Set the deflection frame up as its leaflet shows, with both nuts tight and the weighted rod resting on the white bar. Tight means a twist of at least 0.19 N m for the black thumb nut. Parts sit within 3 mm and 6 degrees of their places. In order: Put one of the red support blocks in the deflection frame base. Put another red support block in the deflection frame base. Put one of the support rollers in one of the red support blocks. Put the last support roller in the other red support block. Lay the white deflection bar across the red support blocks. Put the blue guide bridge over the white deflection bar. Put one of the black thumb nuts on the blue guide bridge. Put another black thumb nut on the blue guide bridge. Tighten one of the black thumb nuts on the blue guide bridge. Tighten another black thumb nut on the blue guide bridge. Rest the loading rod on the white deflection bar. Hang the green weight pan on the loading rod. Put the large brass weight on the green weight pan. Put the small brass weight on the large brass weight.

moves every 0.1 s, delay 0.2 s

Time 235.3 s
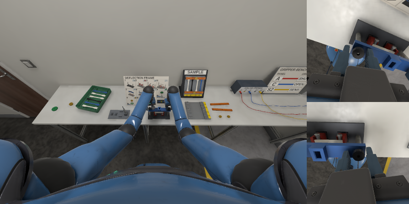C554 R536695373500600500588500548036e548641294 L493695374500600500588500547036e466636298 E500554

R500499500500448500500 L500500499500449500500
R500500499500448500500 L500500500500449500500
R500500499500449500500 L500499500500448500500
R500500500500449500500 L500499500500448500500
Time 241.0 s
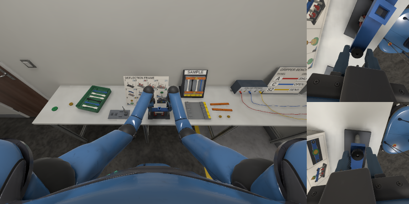C554 R536695373500600500545500411036e548641294 L493695374500600500545500411036e466636299 E500554

R500500500500448500500 L500500499500449500500
R500499500500449500500 L500499500500449500500
R500499499500449500500 L500499500500448500500
R500499499500448500500 L500500500500448500500
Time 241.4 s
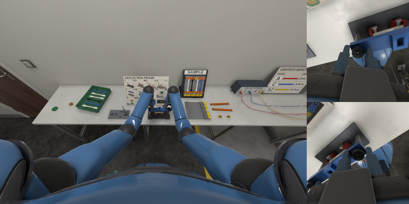C554 R536695373500600500598500480036e548640294 L493695373500600500598500480036e466636298 E500554

R500500500500448500500 L500500499500449500500
R500500500500449500500 L500500499500449500500
R500500500501449500500 L500500500500449500500
R500500500501448500500 L500499500500449500500
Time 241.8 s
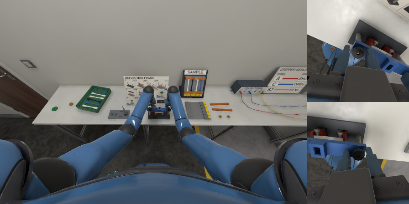C554 R536695373500600499583500556036e548640294 L493695373500600500583500556036e466636298 E500554

R500500499500449500500 L500499500500448500500
R500499499500449500500 L500500500500448500500
R500499500500448500500 L500500500500449500500
R500500500500448500500 L500499500500449500500
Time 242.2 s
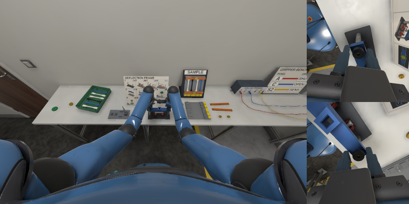C554 R536695373500600500518500598036e548641294 L493695373500600500518500598036e466636298 E500554

R500500500500449500500 L500499500500449500500
R500500500500449500500 L500500500500448500500
R500499500500452500464 L500500499500451500464
R500499500501468500500 L500499499500468500500
